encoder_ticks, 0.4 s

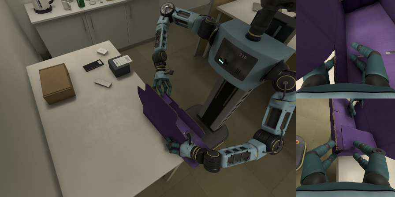R joints 98 78 -125 127 120 -15 2, 423 -133 876, 36 76 -54, 87 -6 50, 41, tips 18 -32 131, 19 25 130, -19 27 130, -19 -31 131. L joints 25 31 -23 86 88 -69 4, 537 110 835, 21 -83 -52, -95 -4 -32, 26, tips 19 21 131, 19 -21 131, -19 -21 131, -19 21 131. Torso joints 639. Base. Camera 826 299 1618, -34 -49 -80, -84 54 3
3158,2934,622,3491,3409,1877,2067,41,18,-32,131,19,25,130,-19,27,130,-19,-31,131,2337,2399,1791,3026,3051,1262,2097,26,19,21,131,19,-21,131,-19,-21,131,-19,21,131,639,0,0,2048

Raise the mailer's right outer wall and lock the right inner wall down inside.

3234,2775,677,3502,2986,1606,2674,35,18,-28,130,19,24,130,-19,23,130,-19,-24,130,2332,2393,1789,3011,3049,1266,2078,11,19,21,131,19,-15,129,-19,-21,131,-19,49,133,637,0,0,2048
